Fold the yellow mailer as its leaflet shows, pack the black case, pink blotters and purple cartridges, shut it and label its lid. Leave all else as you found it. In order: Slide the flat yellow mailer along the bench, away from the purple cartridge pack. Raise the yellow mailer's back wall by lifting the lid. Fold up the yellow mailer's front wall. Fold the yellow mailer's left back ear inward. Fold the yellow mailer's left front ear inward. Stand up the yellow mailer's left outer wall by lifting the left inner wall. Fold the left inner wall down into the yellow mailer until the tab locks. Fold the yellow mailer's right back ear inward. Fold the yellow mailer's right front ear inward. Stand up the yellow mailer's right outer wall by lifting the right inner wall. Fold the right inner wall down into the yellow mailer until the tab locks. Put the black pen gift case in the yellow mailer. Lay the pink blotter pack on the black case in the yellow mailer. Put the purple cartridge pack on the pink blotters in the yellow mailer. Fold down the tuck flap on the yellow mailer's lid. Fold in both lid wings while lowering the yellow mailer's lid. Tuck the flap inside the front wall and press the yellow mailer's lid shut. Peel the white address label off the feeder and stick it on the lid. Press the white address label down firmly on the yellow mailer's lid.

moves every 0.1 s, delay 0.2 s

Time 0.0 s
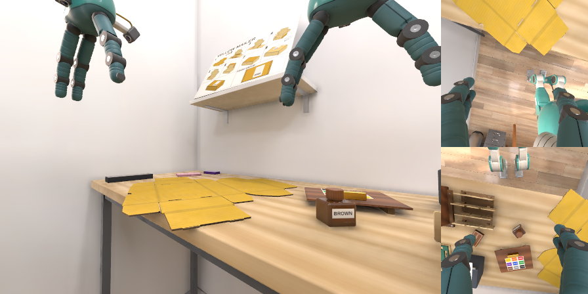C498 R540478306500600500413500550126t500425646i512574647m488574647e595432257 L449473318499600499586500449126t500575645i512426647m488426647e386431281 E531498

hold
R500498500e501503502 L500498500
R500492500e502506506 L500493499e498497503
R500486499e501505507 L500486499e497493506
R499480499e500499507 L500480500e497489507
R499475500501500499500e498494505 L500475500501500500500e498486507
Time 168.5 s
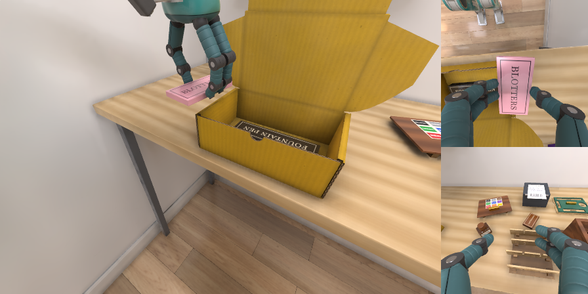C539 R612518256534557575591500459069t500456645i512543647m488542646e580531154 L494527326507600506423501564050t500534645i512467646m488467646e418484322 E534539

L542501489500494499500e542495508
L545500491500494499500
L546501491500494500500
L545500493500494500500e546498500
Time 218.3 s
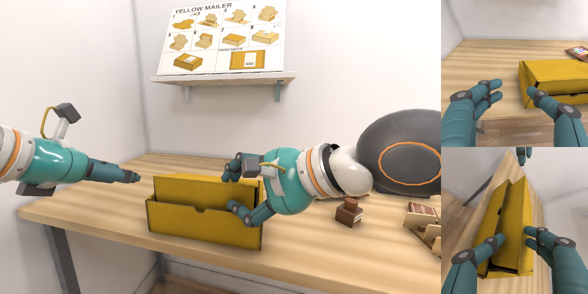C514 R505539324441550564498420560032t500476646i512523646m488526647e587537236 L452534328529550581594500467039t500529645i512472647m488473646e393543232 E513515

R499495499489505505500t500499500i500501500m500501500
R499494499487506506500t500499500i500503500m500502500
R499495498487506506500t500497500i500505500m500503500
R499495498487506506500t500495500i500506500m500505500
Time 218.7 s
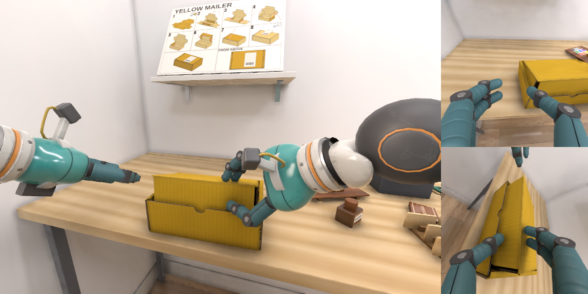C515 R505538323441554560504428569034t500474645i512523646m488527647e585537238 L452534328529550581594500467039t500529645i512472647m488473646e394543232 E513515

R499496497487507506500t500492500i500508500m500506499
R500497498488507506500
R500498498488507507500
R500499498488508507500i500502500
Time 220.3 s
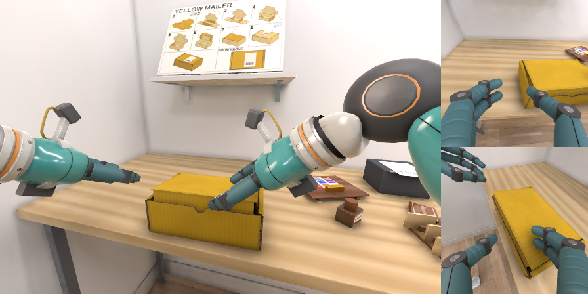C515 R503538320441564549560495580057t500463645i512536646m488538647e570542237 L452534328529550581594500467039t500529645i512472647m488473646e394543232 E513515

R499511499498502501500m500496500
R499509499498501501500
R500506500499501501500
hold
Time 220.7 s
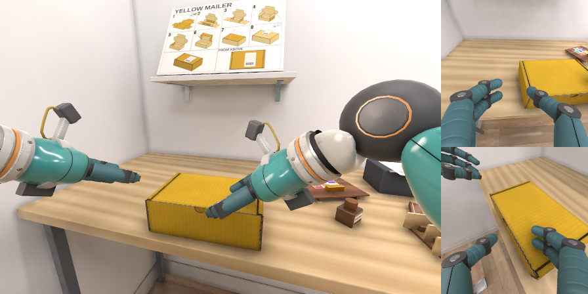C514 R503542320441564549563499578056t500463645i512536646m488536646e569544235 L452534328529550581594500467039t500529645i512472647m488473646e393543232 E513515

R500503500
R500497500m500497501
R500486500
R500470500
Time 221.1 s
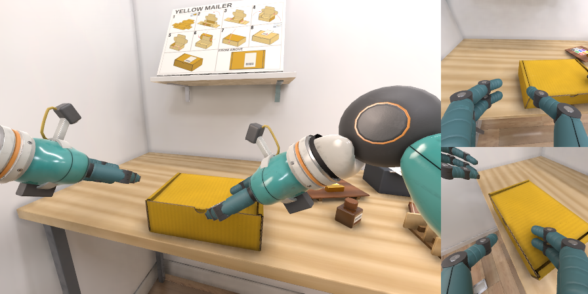C514 R503542320441564549564499577056t500463645i512536646m488536646e569544235 L452534328529550581594500467039t500529645i512472647m488473646e394543232 E513515

R500464501m500501500
R500477501m500502500
hold
Rm500502500
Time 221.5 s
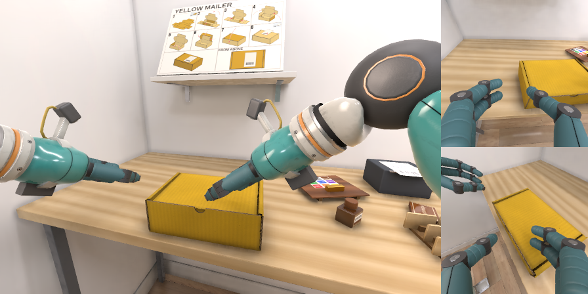C514 R503531320441564549563500577055t500463645i512536646m488534647e568540241 L452534328529550581594500467039t500529645i512472647m488473646e394543232 E513515

hold
R506500501501500499500t500506500i500494500m500494500 L502496502500502501500t500495500i500505500m500504500
R525501505504500494500t500512500i500488500m500488500 L506484506499510503500
R543501508507500490500t500512500i500488500m500488500 L509473510498518504500t500495500i500505500m500504500
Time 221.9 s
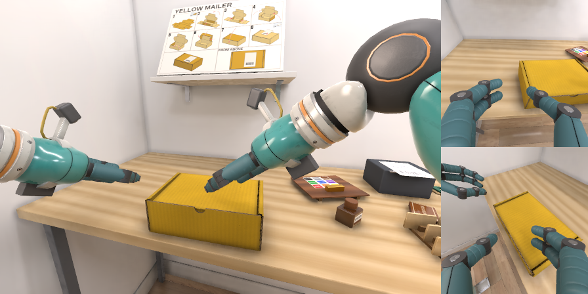C514 R503530320441564549563499577054t500464645i512535646m488535647e569540241 L452533328530551581594500466038t500528645i512473647m488473646e393543233 E513515

R550501509508500488500t500502500i500498500m500498500 L510469511498521505500t500495500i500505500m500504500
R551503509508500488500t500501500i500499500m500499500 L511471511498522505500t500495500i500505500m500504500
R551502509508500487500t500502500i500498500m500498500 L511477510497521505500t500495500i500505500m500504500
R551502509508500487500t500510498i500492499m500492498 L512484511497521504500t500495500i500505500m500504500
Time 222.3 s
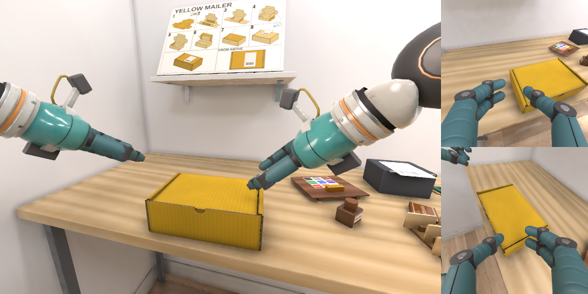C515 R523531324452567557562480576037t500472645i512527647m488526647e581537239 L457522332547555569580505440026t500521645i512479647m488478646e384530249 E513515

R551502509509500487500t500501500i500499500m500499500 L513490512497522504500t500495500i500505500m500504500
R550503509509500487500t500502500i500498500m500498500 L513494512497522505500t500495500i500505500m500504500
R550502509509500487500t500498501 L514495513497524506500t500495500i500506500m500504500
R550502509508500487500 L515495514497526506500t500495500i500506500m500504500
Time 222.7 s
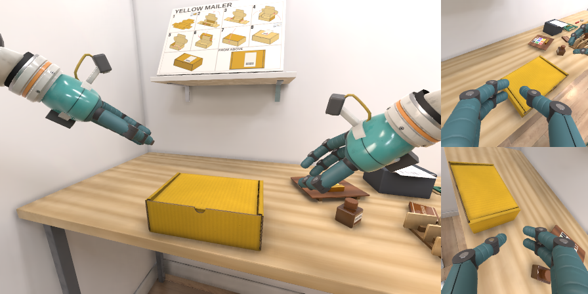C515 R545532328465567565556459572029t500477645i512523646m488523646e593534234 L462517337562562548557507418015t500515645i512485647m488483646e383519262 E513515

R550502509508500487500 L516495515497527506500t500495500i500506500m500504500
R551503509509501487500 L516496515497528506500t500495500i500506500m500504500
R551503509509501487500 L516497514497528506500t500495500i500506499m500504500
R550502509509500487500 L515498514497526506500t500496500m500504500
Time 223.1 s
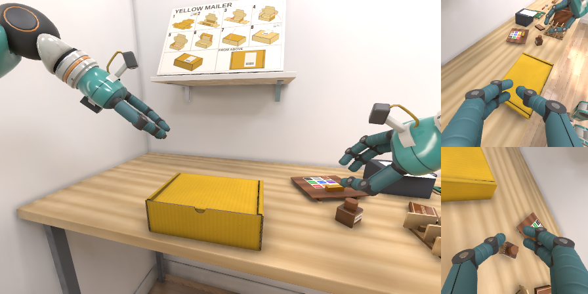C515 R567532332477564574546440566028t500476645i512522646m488522646e603531227 L469515343570569519520506402003t500509645i512491647m488487646e391510278 E513515

R550502509509500487500 L514498513498524506500i500503500m500504500
R550503509509500487500 L513498512498522505500m500504500
R551503509509500487500 L512498510498519504500m500505500
R551503509508500488500 L509498508499515504500m500502500
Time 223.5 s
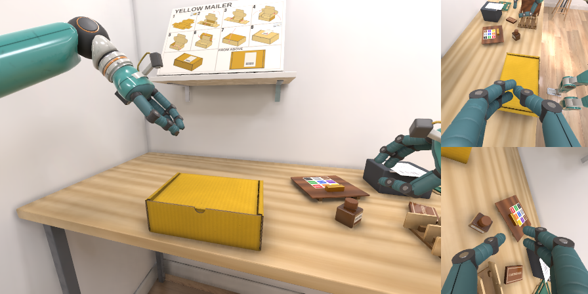C515 R589533337489556582533424556028t500476645i512522646m488522646e610528221 L475514347566574490483502402000t500506646i512495647m488491646e406500292 E513515

R550503508508500488500 L506499506500510503500t500495498i500505498m500502499
R549502509509500488500 L503508504500506502500t500489495i500509496m500506497
R550503509509501488500 L501535502500503501500t500485492i500512494m500510495
R544503508507501489500 L500552500t500490495i500508496m500506497
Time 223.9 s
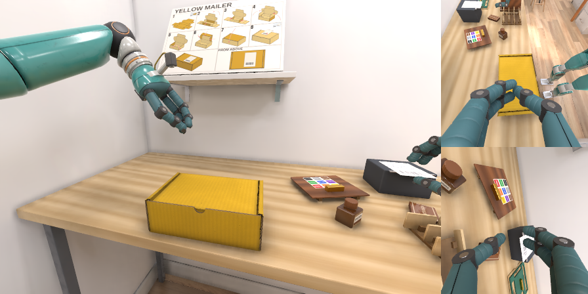C514 R611534341498546589518413546028t500476645i512522646m488522646e615524216 L478515350560577479466500406000t500504645i512496647m488494646e415494298 E513515

R525501504 L499537500t500497499i500503499m500501500
R508499501502500498500 Lt500499500i500501499m500499500
Lt500499500m500499500
Lt500499499i500502499
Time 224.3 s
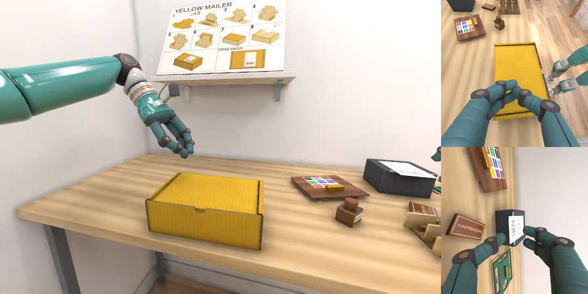C515 R623534343503540592510409540028t500476645i512522646m488522646e617522215 L478529350560577478465500406000t500503645i512496647m488495646e415500296 E513515

hold
Lm500501500
R499500500 L500500500
Re490511503
Re482519506
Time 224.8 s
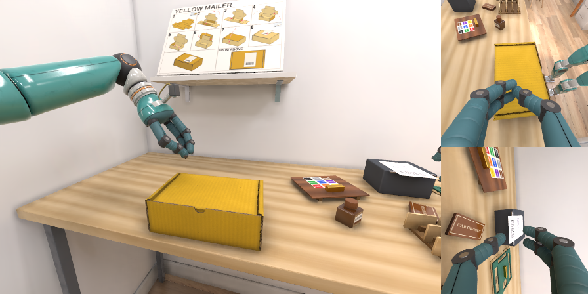C515 R623534343503540592510409539028t500476645i512522646m488522646e617522215 L478529350560577478465500406000t500504645i512496646m488494646e415500296 E513515

Re479521507
Re478520509
R500501500e482515508
Re491507504
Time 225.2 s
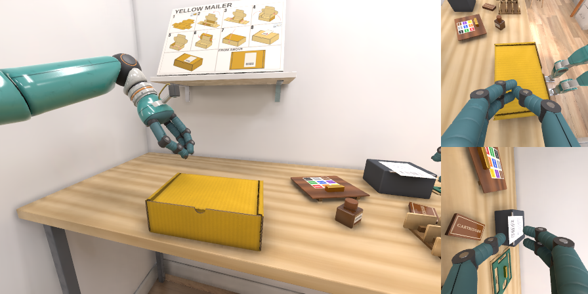C515 R623534343503540592510409539028t500476645i512522646m488522646e609531218 L478529350560577478466500406000t500504645i512496646m488494646e415501296 E513515

hold
hold
E498500
E481506
E453514
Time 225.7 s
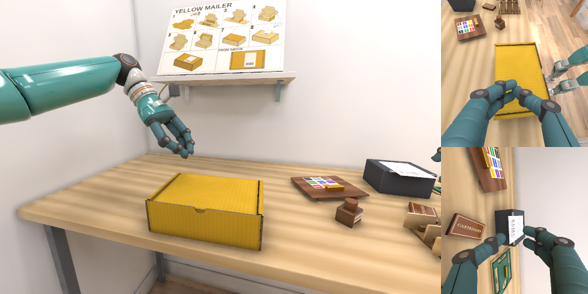C515 R623534343503540592510409539028t500476645i512522646m488522646e607532219 L478529350560577478466500406000t500504645i512496646m488494646e415501296 E513515

E426523
E415526
E428523
hold
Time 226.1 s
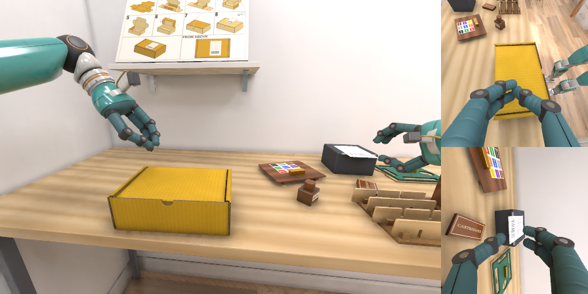C519 R590532370480540590500409541028t500476645i512522646m488522646e605530245 L448527341564577494490500401000t500504645i512496646m488494646e401499273 E499519

Lt500498499
hold
hold
hold
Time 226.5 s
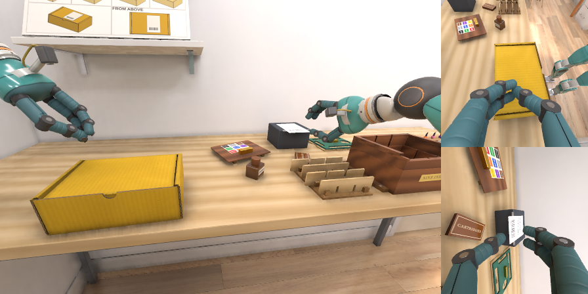C522 R568531382467540586494409540028t500476645i512522646m488522646e601529261 L432526332564577503505500400000t500504645i512496646m488494646e395498257 E490522

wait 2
R499513509502500500500t500502500i500499500m500499500
R498525518505500500500t500505498i500497499m500496499
R497527521506501500500t500502500i500499500m500499500
R497519520505501500500t500499500i500501500
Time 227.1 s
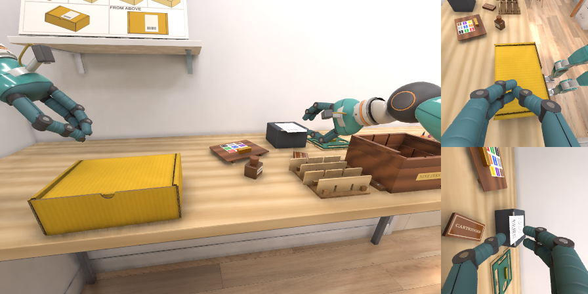C522 R567536386467537587494407537026t500478645i512521646m488521646e599530263 L432526332564577504505500400000t500504645i512496646m488494646e395498257 E490522

R497511520504500501500t500501500i500499500m500499500
R497507521504500501500t500500501i500499500m500500501
R498504518503500500500t500502500m500498500
R498503513i500498500m500497500
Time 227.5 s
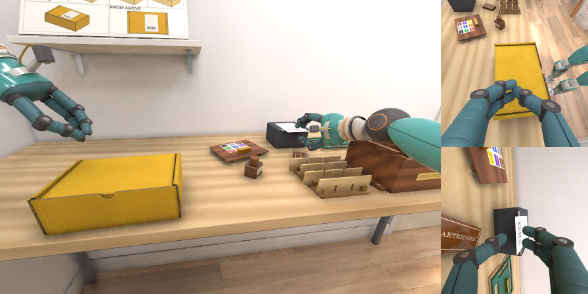C522 R566542395467530589495405531024t500479645i512520646m488520646e594528268 L432526332564577504505500400000t500504645i512496646m488494646e395498257 E490522

R499500507t500505500i500496501m500495500
R500498502m500495500
Rt500504500i500496500m500495500
Rt500505500i500495500m500495500
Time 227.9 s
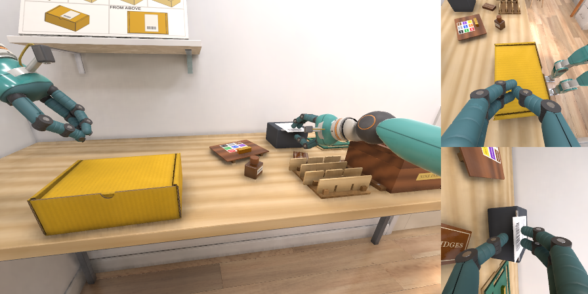C522 R565542399467530590495405530017t500483645i512517647m488516647e593526272 L432526332564577503505500400000t500504645i512496646m488494646e395498257 E490522

Ri500494500m500495500
Rt500504500i500495500m500495500
Rt500504500i500494500m500495500
Rt500504500i500494500m500495500
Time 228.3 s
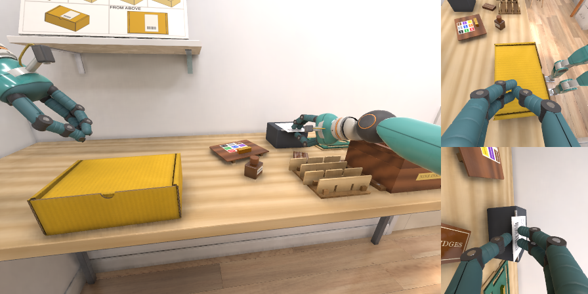C522 R565542399467530590495405530006t500488645i512512647m488510647e593526272 L432526332564577503505500400000t500504645i512496646m488494646e395498257 E490522

Rt500504500i500495500m500495500
R500497497499500500500t500505500i500496500m500499500
R500494495498500500500t500502499i500498499m500497498
R501493493498500500500t500505497i500496498m500494497
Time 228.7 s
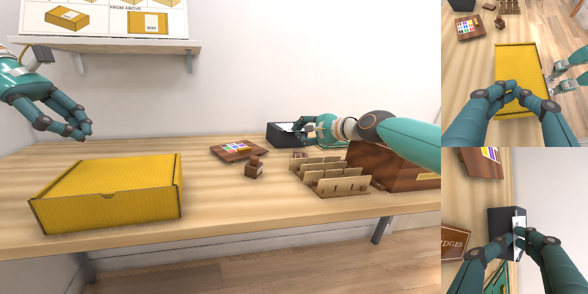C522 R566541398467530590495405530000t500490646i512507647m488508648e593526271 L432526332564577503505500400000t500504645i512496646m488494646e395498257 E490522

R501490490498500500500t500508495i500494496m500492496
R502486490498500500500i500494497
R502483490498500500500t500508497i500493497m500494498
R501481489
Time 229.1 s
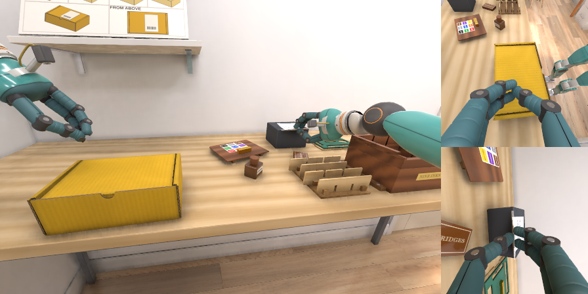C522 R566537395467533589495406533000t500492645i512506646m488506646e595527269 L432526332564577504505500400000t500504645i512496646m488494646e395498257 E490522

R502480488499500500500t500504498i500495498m500496499
R502481488
R502481488
R502483488501500500500t500505498
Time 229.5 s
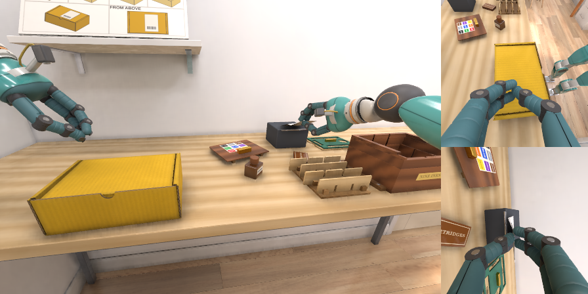C522 R567529390467534588494406534000t500492645i512506646m488505647e599527266 L432526332564577503505500400000t500504645i512496646m488494646e395498257 E490522

R501485489
R500492494501500500500
hold
hold
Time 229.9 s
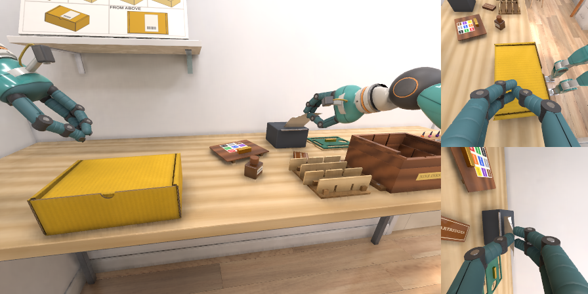C522 R567523385467533588494406533000t500492645i512505646m488505647e601528264 L432526332564577504505500400000t500504645i512496646m488494646e395498257 E490522

hold
R491490480
R481481460501500500500
R475479452
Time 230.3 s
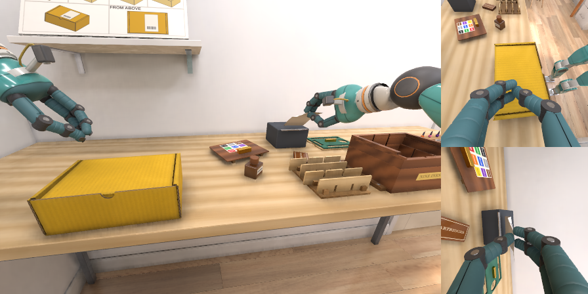C522 R566522382467533588494406533000t500492645i512505646m488505647e601529262 L432526332564577503505500400000t500504645i512496646m488494646e395498257 E490522

R473482453501499500500t500506497e494518478
R471484456501499501500t500507497i500494498m500496498
R469486459t500508497m500495498
R467487461501499500500
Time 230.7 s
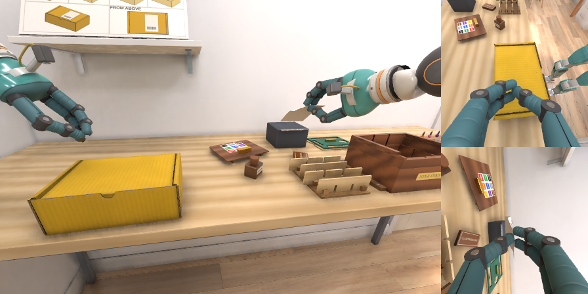C522 R554514362467532589494405532000t500492645i512505646m488505647e600536252 L432526332564577503505500400000t500504645i512496646m488494646e395498257 E490522

R466490463501499500500i500494497
R464492466501499500500t500505498i500495498m500497499
R462493469
R460494472501499500500
